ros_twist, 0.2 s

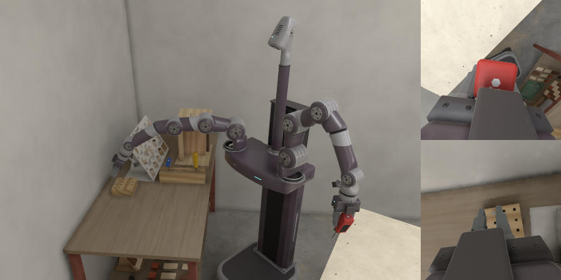R 576 -630 884, 36 -33 -87, -68 -74 0, 22. L 90 479 987, 0 0 -100, 77 -64 0, 46. Base. Camera 1185 944 1908, -57 -68 -45, -76 64 0

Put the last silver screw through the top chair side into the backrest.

right_twist: {linear: {x: 0.002, y: -0.003, z: -0.037}, angular: {x: 0.00, y: 0.00, z: 0.00}}
right_gripper: {position: 0.022}
left_twist: {linear: {x: 0.000, y: 0.000, z: 0.000}, angular: {x: 0.00, y: 0.00, z: 0.00}}
left_gripper: {position: 0.036}
cmd_vel: {linear: {x: 0.000, y: 0.000}, angular: {z: 0.00}}
